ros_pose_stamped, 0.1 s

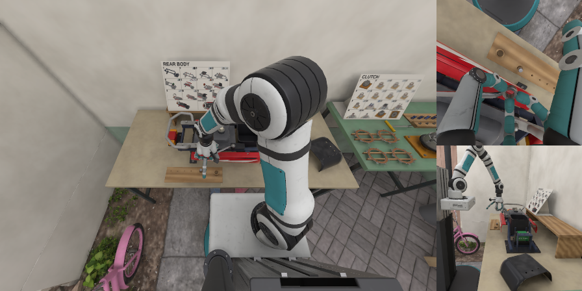R 394 247 189, -2 1 -100, 40 92 0, 20, tips 0 -19 133, 112 -36 129, 12 15 133, -9 13 132, -57 -19 147. Base. Head 0 57. Camera 11 189 906, 54 0 -84, 0 -100 0
pose: {position: {x: 0.3942, y: 0.2469, z: 0.1888}, orientation: {x: -0.205, y: -0.979, z: -0.001, w: 0.013}}
gripper: {position: 0.0201}
thumb: {thumb_x: 0.0000, thumb_y: -0.0188, thumb_z: 0.1331}
index: {index_x: 0.1117, index_y: -0.0359, index_z: 0.1293}
middle: {middle_x: 0.0117, middle_y: 0.0152, middle_z: 0.1326}
ring: {ring_x: -0.0090, ring_y: 0.0134, ring_z: 0.1319}
little: {little_x: -0.0565, little_y: -0.0187, little_z: 0.1470}
base: {forward: 0.0000, left: 0.0000, turn_left: 0.000}
head: {pan: 0.001, tilt: 0.996}

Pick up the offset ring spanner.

pose: {position: {x: 0.4154, y: 0.2562, z: 0.1897}, orientation: {x: -0.269, y: -0.963, z: -0.002, w: 0.014}}
gripper: {position: 0.0052}
thumb: {thumb_x: 0.0000, thumb_y: 0.0002, thumb_z: 0.1168}
index: {index_x: 0.1117, index_y: -0.0358, index_z: 0.1293}
middle: {middle_x: 0.0010, middle_y: -0.0004, middle_z: 0.1186}
ring: {ring_x: -0.0013, ring_y: 0.0007, ring_z: 0.1207}
little: {little_x: -0.0565, little_y: -0.0182, little_z: 0.1473}
